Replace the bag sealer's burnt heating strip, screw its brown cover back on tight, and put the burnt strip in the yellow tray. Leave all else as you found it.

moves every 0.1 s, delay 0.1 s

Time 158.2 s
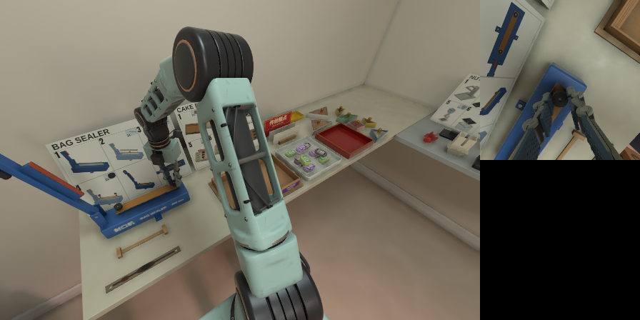C542 R438642377500600500596500472025e491523326

R500500499500559500500
R500500499500559501500
R500500499500559501500
R500500499500560500500
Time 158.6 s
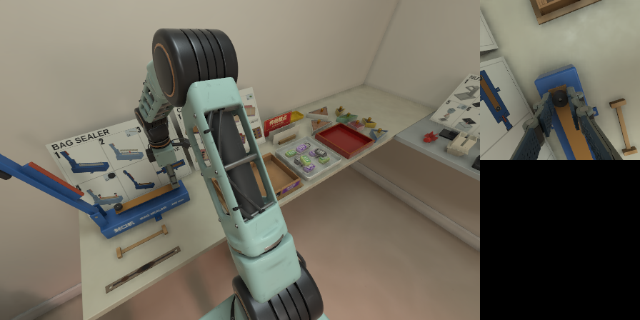C542 R438642377500600500538500407025e486522322

R500500499500560500500
R500500499500556500500
R500500500500535500500
R500500500500512500500
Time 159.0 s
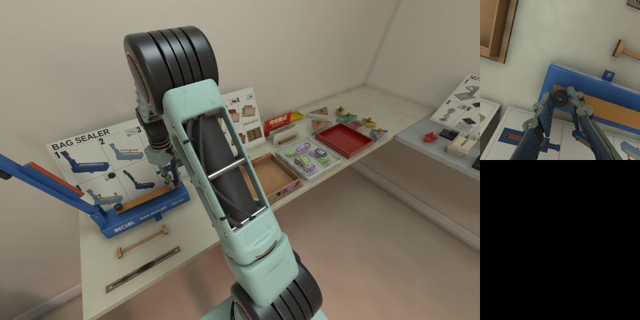C542 R438642377500600500453500412025e480522317

hold
hold
R500500500499500500510
R500500500499500500508
